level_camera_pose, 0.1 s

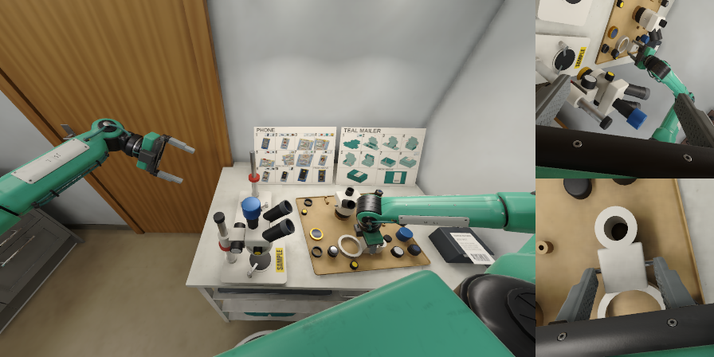R 380 633 333, 34 94 -1, -3 0 -100, 59. L -270 360 451, 86 50 -3, 49 -83 25, 110. Base. Camera 687, 0 68 73, 100 0 0
R595658333534594499497500400059 L433590363586550497549417525110 B500500500

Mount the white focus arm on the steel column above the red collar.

R595659333
